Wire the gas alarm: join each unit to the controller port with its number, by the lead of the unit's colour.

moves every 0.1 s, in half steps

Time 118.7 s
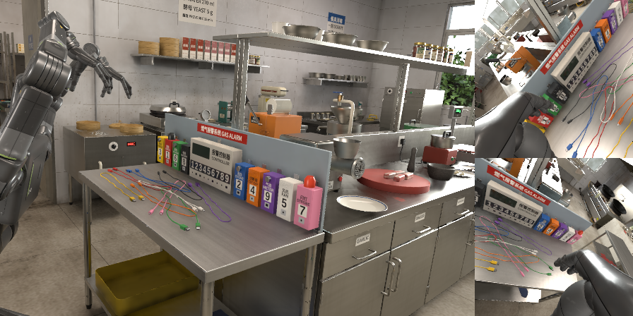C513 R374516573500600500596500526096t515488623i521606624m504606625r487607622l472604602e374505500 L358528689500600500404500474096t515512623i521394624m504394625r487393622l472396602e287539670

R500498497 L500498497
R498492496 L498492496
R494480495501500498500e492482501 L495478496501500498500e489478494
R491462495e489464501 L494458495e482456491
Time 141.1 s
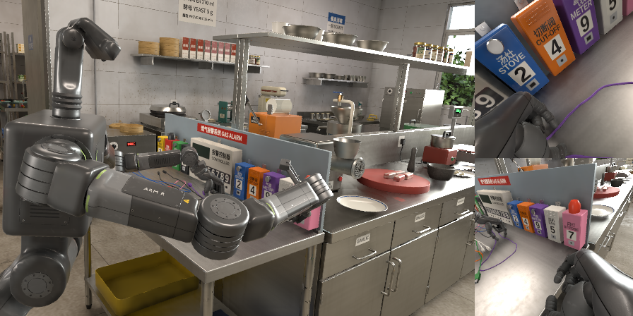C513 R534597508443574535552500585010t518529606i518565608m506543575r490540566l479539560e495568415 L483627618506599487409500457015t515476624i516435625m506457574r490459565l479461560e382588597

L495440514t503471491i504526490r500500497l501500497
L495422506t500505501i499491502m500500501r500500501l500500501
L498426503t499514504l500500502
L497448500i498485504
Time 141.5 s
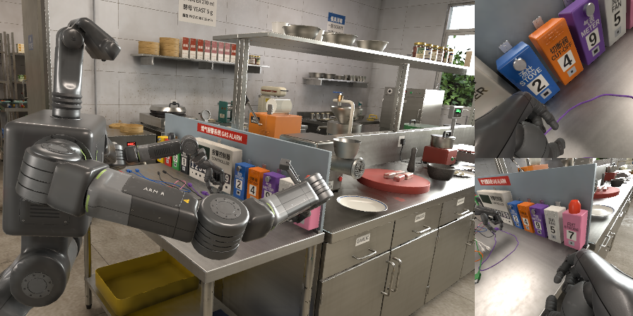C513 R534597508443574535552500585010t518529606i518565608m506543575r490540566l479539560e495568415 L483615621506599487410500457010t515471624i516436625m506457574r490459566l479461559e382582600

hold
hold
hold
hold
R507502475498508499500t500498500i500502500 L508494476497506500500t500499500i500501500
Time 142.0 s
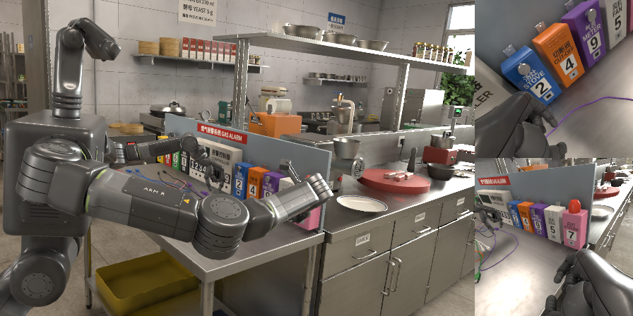C513 R534597508443574535552500585010t518529606i518565608m506543575r490540566l479539560e495568415 L483613621506599487409500458015t515474624i515433625m506456574r490459566l479461559e382581601

R516506449497518498500 L521490450494512501500
R529512416494532498500 L533486417489518501500
R535514396492540497500 L544484397486522502500
R540516382492546497500e475494388 L548482385484526501500
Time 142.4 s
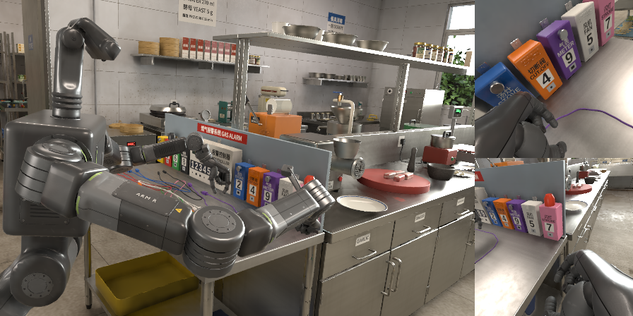C513 R539600495451577542567502575013t518527606i518567608m506543575r490540566l479539560e493569400 L488611608504598480406497467013t515473624i515434625m506456574r490459566l479461559e388584600

R540516382494544495500e470488394 L549482384483526499500
R541514385492546494500 L549482384483526499500
R541516385491546495500 L549484384482526501500
R541516385491546495500 L551484385483526502500
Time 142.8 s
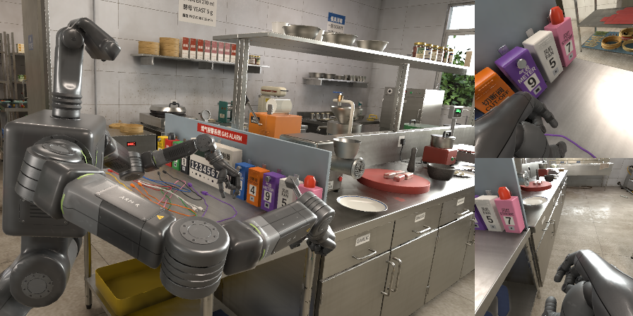C513 R549604471470581551588503548013t518527606i518567608m506543575r490540566l479539560e487567381 L499608583498595468401494486013t515473624i515434625m506456574r490459566l479461559e401589596

R540518382492544497500 L551484385483526502500
R541516385491544495500 L549484384483526499500
R541516385491546495500e467480447 L549484384483526499500
R540516389491546495500e470480454 L549484384483526499500
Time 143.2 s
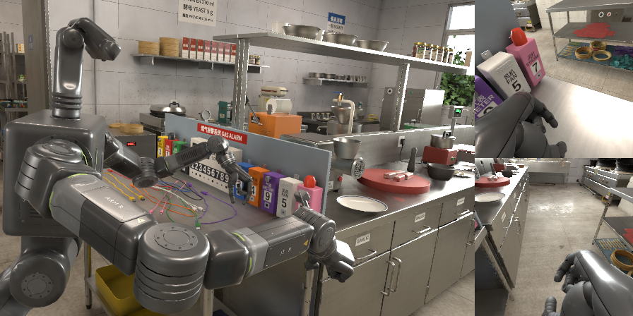C513 R558607449488584553598502520013t518527606i518567608m506543575r490540566l479539560e480564369 L508605561491591459400492504013t515473624i515434625m506456574r490459566l479461559e416592590

R539516391492544497500 L552482383482528501500
R530514412492536497500 L551484385482526501500
R523508434495526496500 L551484385483526499500
R511502466497514498500 L549484384483526499500
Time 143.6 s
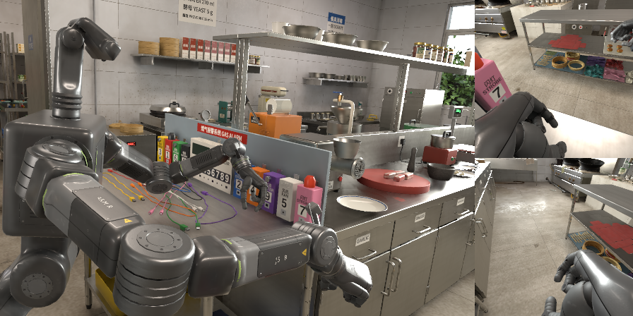C513 R563610435500586551600500499013t518527606i518567608m506543575r490540566l479539560e475562363 L517603541483586452402493521013t515473624i515434625m506456574r490459566l479461559e432594579

L549484384483526499500
L549484384483526502500
L549486387484526501500
L548484388483526499500
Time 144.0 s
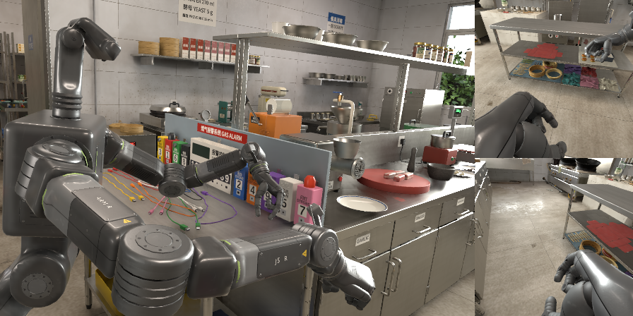C513 R564610433502586550600500497013t518527606i518567608m506543575r490540566l479539560e475562363 L528600516472579446409496541013t515473624i515434625m506456574r490459566l479461559e447591566

L546486391483524499500
L538486411487518500500
L528488434490514500500
L514492465
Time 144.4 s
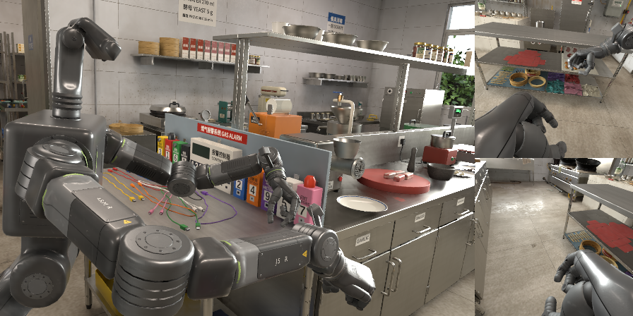C513 R564610433501586550600500497013t518527606i518567608m506543575r490540566l479539560e475562363 L535597499465575443414499552013t515473624i515434625m506456574r490459566l479461559e457585552

hold
hold
hold
hold
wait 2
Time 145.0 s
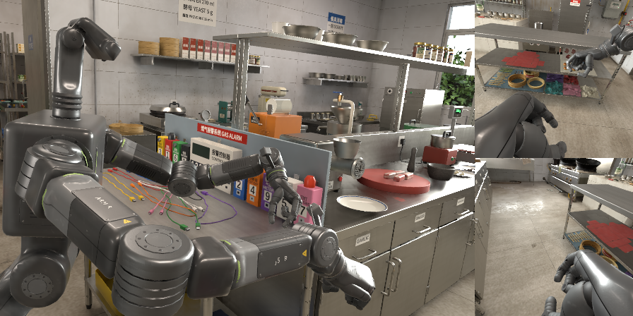C513 R564610433501586550600500497013t518527606i518567608m506543575r490540566l479539560e475562363 L535597499465575443414499552013t515473624i515434625m506456574r490459566l479461559e458585551

R498498503 L498500503
hold
hold
L498498503
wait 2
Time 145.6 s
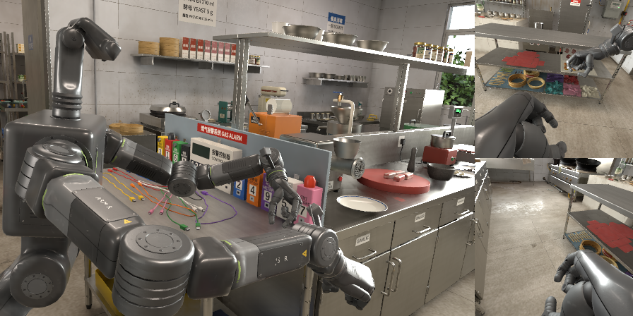C513 R564610433501586550600500497013t518527606i518567608m506543575r490540566l479539560e475562363 L535598499465575443414499552013t515473624i515434625m506456574r490459566l479461559e458585551

B499504504
B495515517
R496496505 B490530534
B485544550
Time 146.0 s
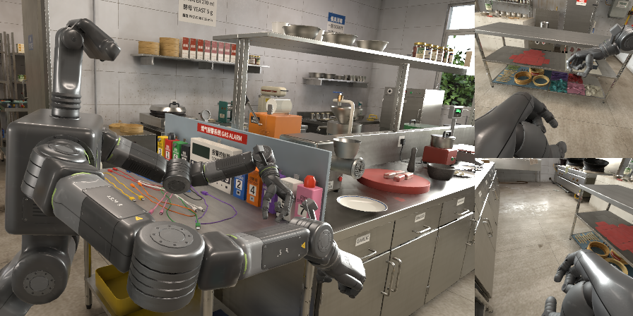C513 R562611450498586551600500503013t518527606i518567608m506543575r490540566l479539560e477562372 L529598514468575442411499546013t515473624i515434625m506456574r490459566l479461559e451585559

B482552559
B481554561
B483549555
B487539544
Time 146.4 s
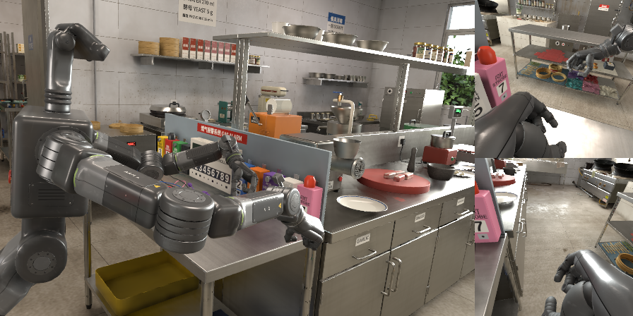C513 R549610499490587549598500520013t518527606i518567608m506543575r490540566l479539560e479562405 L506597556479574436405500531013t515473624i515434625m506456574r490459566l479461559e423585586

B492523527
B497510513
B499513514
B499526529
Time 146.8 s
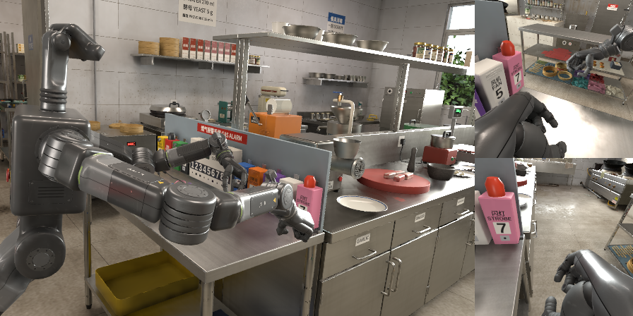C513 R546611510487586549597500525013t518527606i518567608m506543575r490540566l479539560e479563418 L500598565482575436403499526013t515473624i515434625m506456574r490459566l479461559e412585594

B497543546
L483496522497500498500 B496554558
B495558560
B496554557
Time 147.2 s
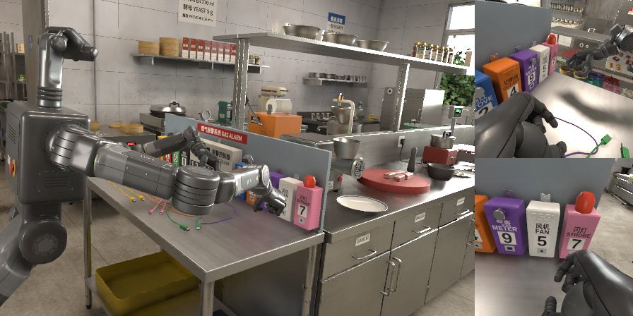C513 R527610559480587545591500541013t518527606i518567608m506543575r490540566l479539560e478562451 L472598606493574433400500510013t515473624i515434625m506456574r490459566l479461559e385585616

B497543546
B498527530
B499512515
B502511513
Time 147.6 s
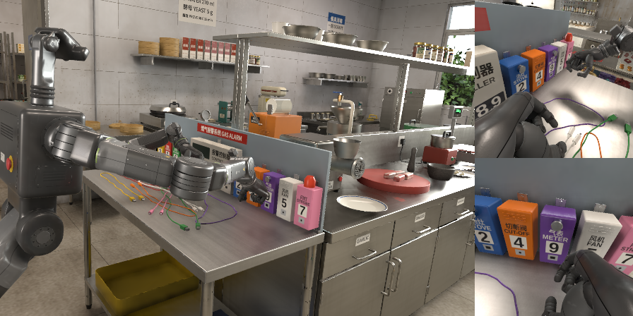C513 R517610578476587544588500547013t518527606i518567608m506543575r490540566l479539560e475562472 L458597621499574433400500502013t515473624i515434625m506456574r490459566l479461559e367585627

B505522526
B508539544
B510551557
B510557562
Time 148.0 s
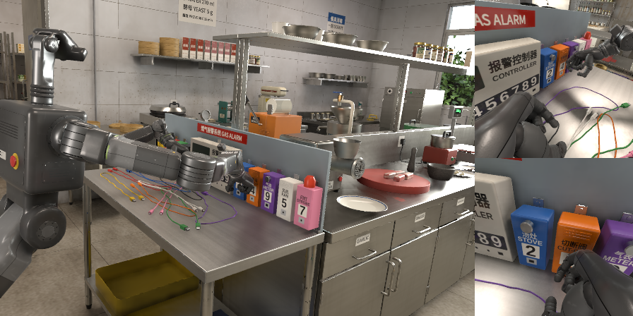C513 R504611607471586542583500556013t518527606i518567608m506543575r490540566l479539560e473562498 L441598643505574433400499492013t515473624i515434625m506456574r490459566l479461559e348585640

B510554559
B508545550
B506530534
B502514516
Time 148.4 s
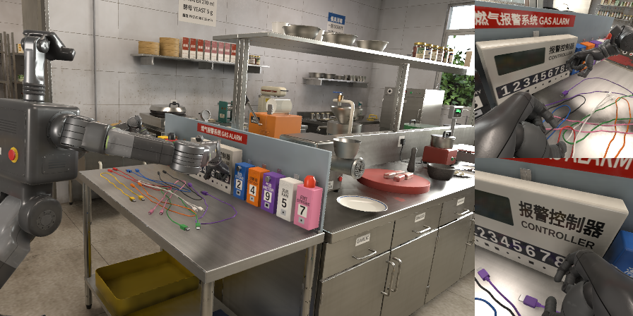C513 R478610645466587536573500568013t518527606i518567608m506543575r490540566l479539560e464562531 L410598671516574434403500477013t515473624i515434625m506456574r490459566l479461559e320585654

hold
hold
hold
hold
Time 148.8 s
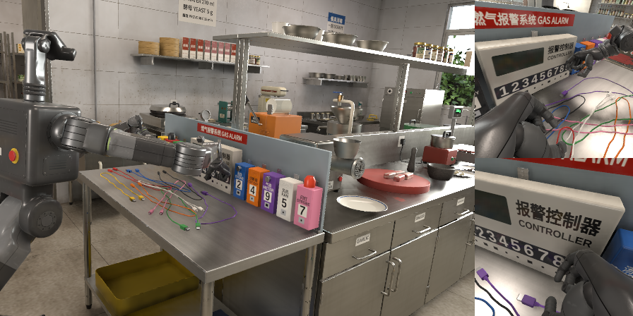C513 R478611644465586537573500568013t518527606i518567608m506543575r490540566l479539560e464562532 L411597670515575435403500477013t515473624i515434625m506456574r490459566l479461559e320585654

hold
hold
hold
hold
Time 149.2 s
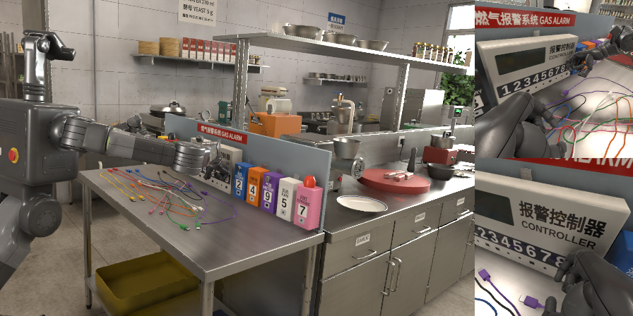C513 R477610645466586537573500568013t518527606i518567608m506543575r490540566l479539560e464562533 L410597671516574435403500477013t515473624i515434625m506456574r490459566l479461559e319585654

hold
hold
hold
R488518509
R481540515
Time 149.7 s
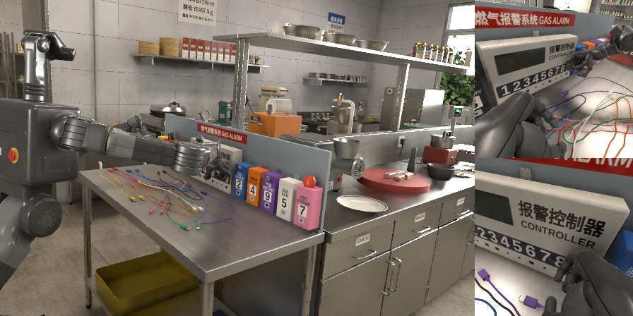C513 R477611646466586537573500568013t518527606i518567608m506543575r490540566l479539560e464563533 L410597671515574435403500477013t515473624i515434625m506456574r490459566l479461559e319585654

R469566524
R466574527
R469574524
R478564519
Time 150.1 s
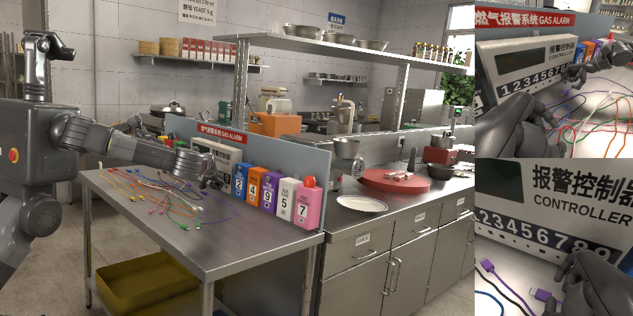C513 R472625650465586536573500568013t518527606i518567608m506543575r490540566l479539560e462569538 L410598671515574435403500477013t515473624i515434625m506456574r490459566l479461559e319585654

R487546510
R492536504
R496518499
R496508499
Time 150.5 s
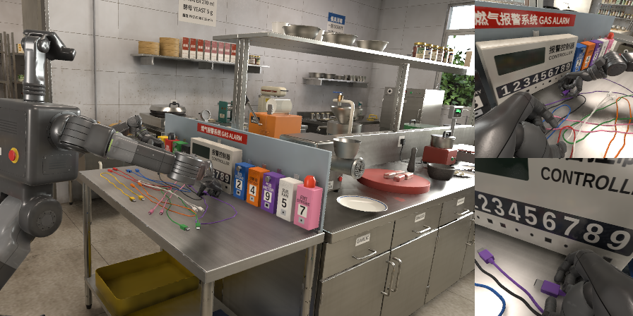C513 R471632652466586537573500568013t518527606i518567608m506543575r490540566l479539560e460573540 L410597671515574435403500477013t515473624i515434625m506456574r490459566l479461559e319585654

Rt499500500
hold
Ri499499500
Rt499505500i500495500
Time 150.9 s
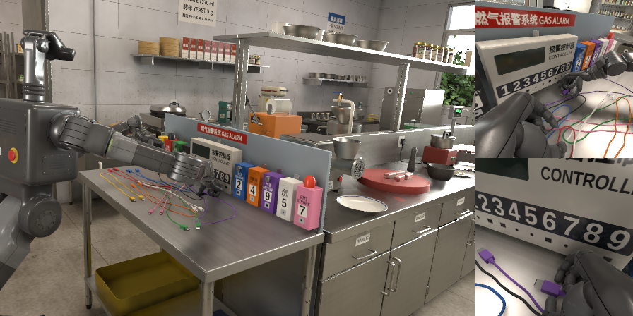C513 R471632652466586537573500568012t518527606i517566607m506543575r490540566l479539560e460573541 L410597671515574435403500477013t515473624i515434625m506456574r490459566l479461559e319585654

hold
Ri501496500
Ri500496500
Ri500496500
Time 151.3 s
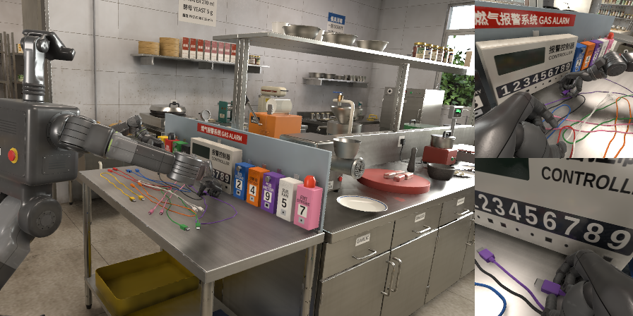C513 R470632652465586537573500568007t518530606i518561607m506543575r490540566l479539560e460573541 L410597671515574435403500477013t515473624i515434625m506456574r490459566l479461559e319585654

Rt499503500i500496500
Rt499502500i500500501
Rt500509496i501492496m500500498r500500499l500500499
Rt501518491i503484491m500500497r500500497l500500497
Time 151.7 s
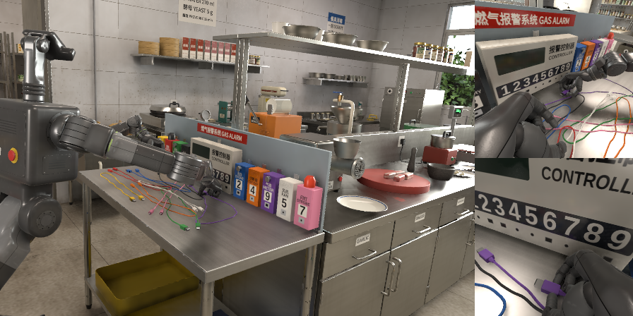C513 R471632652466586537573500568004t518532606i518559607m506543574r490540566l479539559e460573541 L410597671515574435403500477013t515473624i515434625m506456574r490459566l479461559e319585654

Rt503524486i505478485m500500497l501500497
Rm500500497r500500497
R497504498498500499500m500500497r500500497l501501498
R497506498t502524485m500500497l501500498
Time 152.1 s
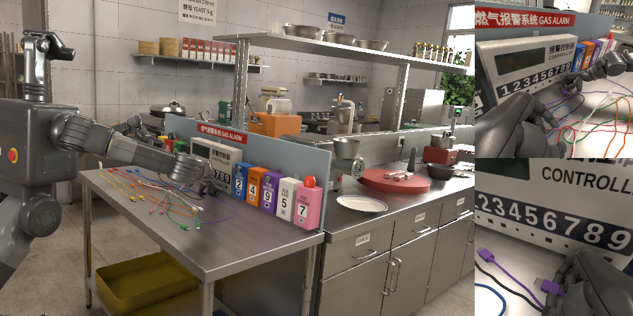C513 R471632652466586537573500568003t519533607i519559607m506543569r490540561l479540556e460573541 L410597671515574435403500477013t515473624i515434625m506456574r490459566l479461559e319585654

Ri505478485m500500497r500500497l500500498
hold
Ri505478485m500500497r500501497l500500498
R497494498
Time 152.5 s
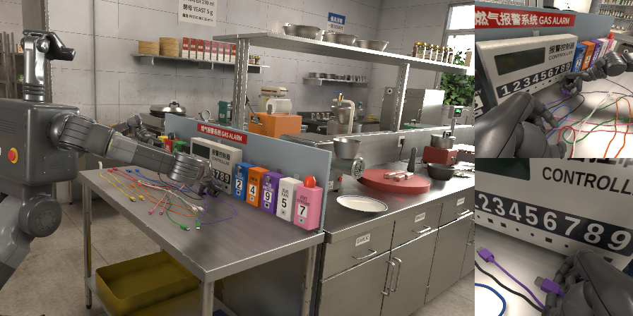C513 R471632652466587537573499568003t519533607i518559607m506543566r490540558l479540553e460573541 L410597671515574435403500477013t515473624i515434625m506456574r490459566l479461559e319585654

R497474498t502524484m500500497r500501498l500501498e505482496
R500446493500504500500
R507422485500510500500t501521487i504480487m500501498r500501498
R518426463500524500500t500517490i503484490m500501498l500501498
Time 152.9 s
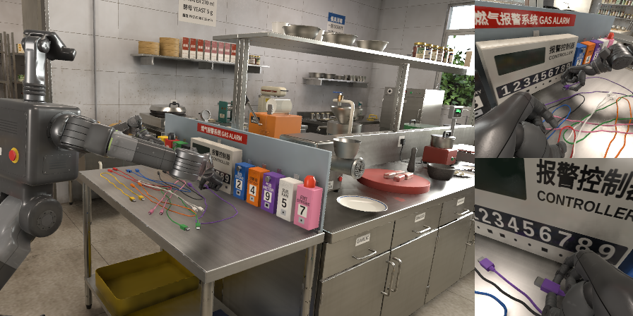C513 R472623650468587538576500565003t519533607i519559608m506544563r490541556l478541552e462569538 L410597671515574435403500477013t515473624i515434625m506456574r490459566l479461559e319585654

R532444442497538500500t500512493i502488493
R547470423497550500500m500501499r499501499l500501499
R552486416497556500500t501515492i503486492m500501500r499502500
R551496413497558500500t501517490i504484490
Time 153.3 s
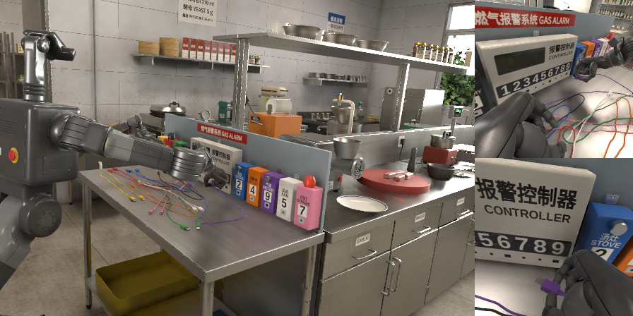C513 R481617636481587545593501538004t519533607i518559608m506545562r490543556l478542550e463566527 L410597671515574435403500477013t515473624i515434625m506456574r490459566l479461559e319585654

R550498415496558499500t501519488i504482488e500488457
R551498413496558499500t502522487i505480487
R552496416496558499500t502524485i505478485
R552498416496558502500t502525484i505477484
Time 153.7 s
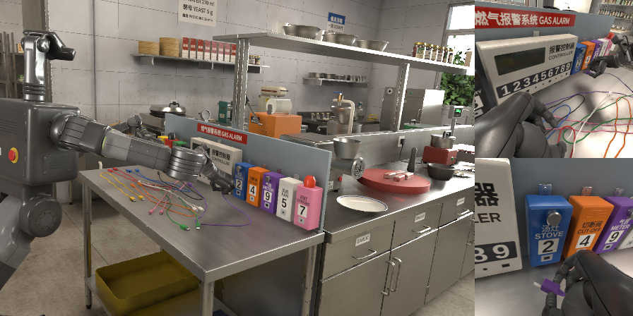C513 R492617620499588547600501500004t519533607i518559608m506545562r490543556l478542550e463564520 L410597671515574435403500477013t515473624i515434625m506456574r490459566l479461559e319585654

R553496417497558500500
R552498416496558499500
R552498416496558499500
R551498418496558499500t502522485i505479485
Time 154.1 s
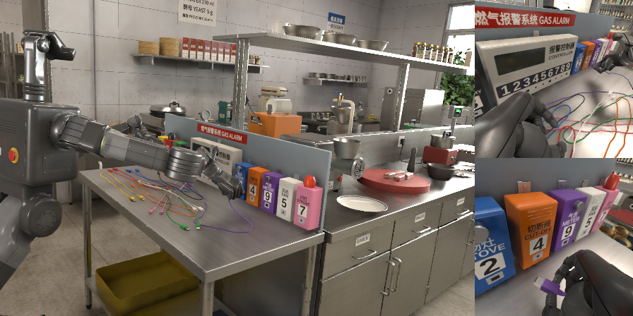C513 R503617604516589542593501463004t519533607i518559608m506545562r490543556l478542550e463564516 L410597671515574435403500477013t515473624i515434625m506456574r490459566l479461559e319585654

R553498417496558499500t501522486e501492496
R552498419494556501500t501518489i504483489m500500499r500500499
R552496419496556502500t500513492i503487492
R545496429497550500500
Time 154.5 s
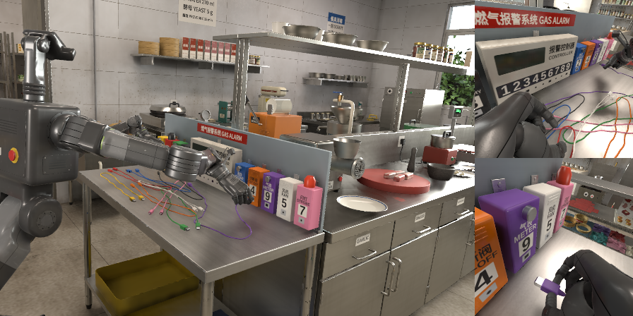C513 R514617589529590532573500432004t519533607i518559608m506545561r490543555l478542550e463563515 L410597671515574435403500477013t515473624i515434625m506456574r490459566l479461559e319585654

R534498446498540499500t500512493i503488493m500500501
R521496466498524499500
R508496483498512499500i501488493
hold
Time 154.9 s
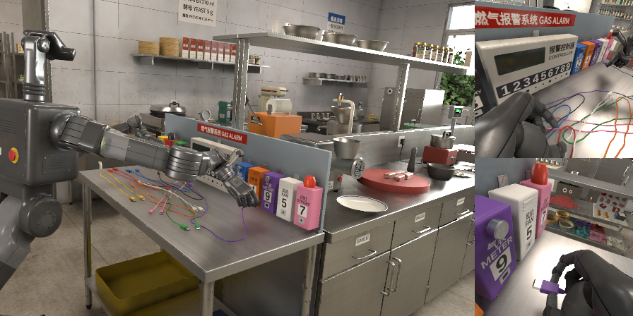C513 R518617582534590526562499422004t518533607i521559609m506545562r490543555l478542550e463563515 L410597671515574435403500477013t515473624i515434625m506456574r490459566l479461559e319585654

hold
hold
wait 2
R499496502
hold
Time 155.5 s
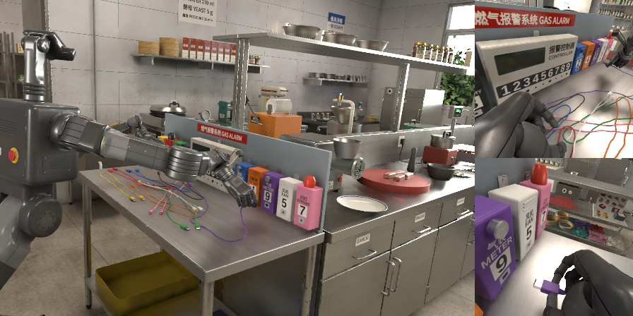C513 R518617582534590526562499422004t518533607i520559609m506545562r490543555l478542550e463563516 L410597671515574435403500477013t515473624i515434625m506456574r490459566l479461559e319585654

hold
Rt503512494
hold
hold
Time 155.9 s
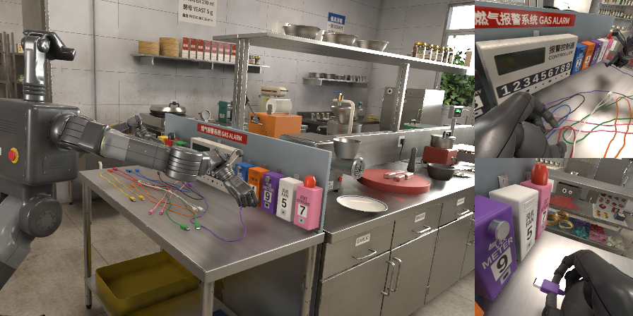C513 R518617583534590526562499422004t519533607i520559609m506545562r490543555l478542550e463563516 L410597671515574435403500477013t515473624i515434625m506456574r490459566l479461559e319585654

hold
hold
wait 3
R511508511496500499500
R526520522491498498500
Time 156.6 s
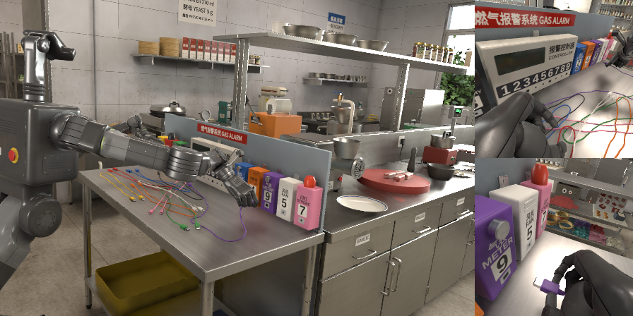C513 R519618583534591525562499422004t519533607i520559608m506545562r490543555l478542550e463563517 L410597671515574435403500477013t515473624i515434625m506456574r490459566l479461559e319585654

R536524532488498499500
R538520532491498498500
R534510528
R524504521498500499500t502515493i502485491r500500501
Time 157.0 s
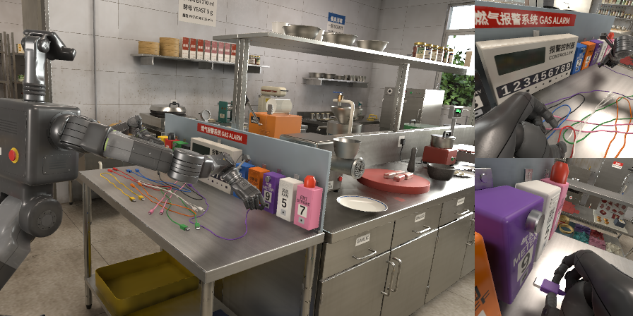C513 R526622589534592520563494423004t519533607i520559608m506545562r490543555l478542550e463567527 L410598671515574435403500477013t515473624i515434625m506456574r490459566l479461559e319585654

R513498513t501514493i501486491
Rt501512494i502488493
R498496499
hold
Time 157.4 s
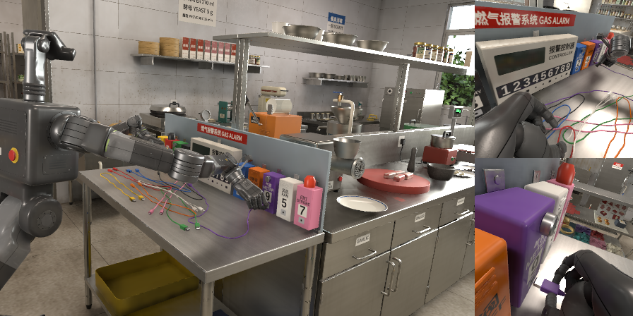C513 R528623591534592520563493423004t519533607i519558608m506545562r490543556l478542550e463568530 L410597671515574435403500477013t515473624i515434625m506456574r490459566l479461559e319585654

hold
hold
hold
hold
R502496501500490497500
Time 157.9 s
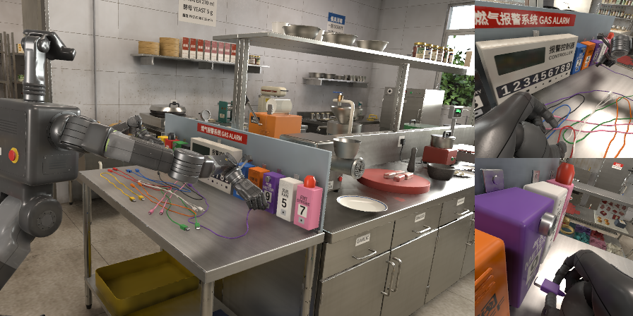C513 R528623590534592520563493423004t520532607i518558608m506545562r490543556l478542550e463568529 L410598671515574435403500477013t515473624i515434625m506456574r490459566l479461559e319585654

R505496504499482494500
R506496505
R505496506
R505494506
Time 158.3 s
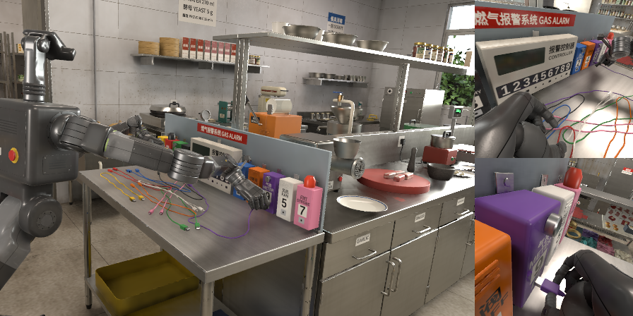C513 R530623591535591522569492428004t520532607i518558608m506545562r490543556l478542550e463568528 L410597671515574435403500477013t515473624i515434625m506456574r490459566l479461559e319585654

R505494506
R504494505
Rt502515492i503486491
R500496503t502517491i503484490l500500501
